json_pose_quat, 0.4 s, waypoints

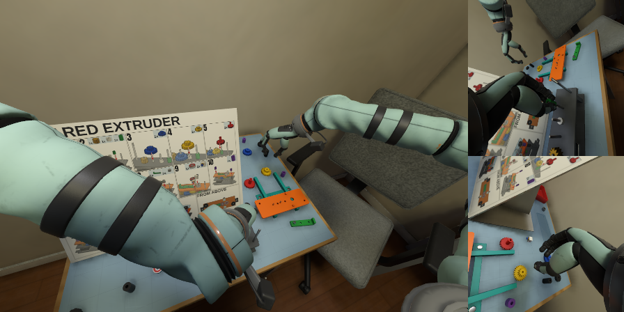R 545 -321 113, 0 0 -100, 70 71 0, 20, tips 13 23 104, 20 56 105, 5 55 105. L 349 -137 103, 2 -1 -100, -67 75 -2, 4, tips 12 -29 104, 19 -44 106, 4 -47 105. Base. Head -21 29. Camera 236 -35 482, 63 -32 -71, -35 -93 11
{"right": {"position": [0.545, -0.321, 0.113], "rotation": [0.001, 0.381, 0.925, -0.002], "gripper": 0.020, "thumb": [0.013, 0.023, 0.104], "index": [0.020, 0.056, 0.105], "middle": [0.005, 0.055, 0.105]}, "left": {"position": [0.349, -0.137, 0.103], "rotation": [0.007, -0.356, 0.934, -0.010], "gripper": 0.004, "thumb": [0.012, -0.029, 0.104], "index": [0.019, -0.044, 0.106], "middle": [0.004, -0.047, 0.105]}, "base": [0.000, 0.000, 0.000], "head": [-0.373, 0.509]}

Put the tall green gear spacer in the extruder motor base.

{"left": {"position": [0.350, -0.137, 0.071], "rotation": [0.007, -0.356, 0.935, -0.011], "gripper": 0.000, "thumb": [0.014, -0.045, 0.099], "index": [0.018, -0.036, 0.103], "middle": [0.004, -0.037, 0.100]}}
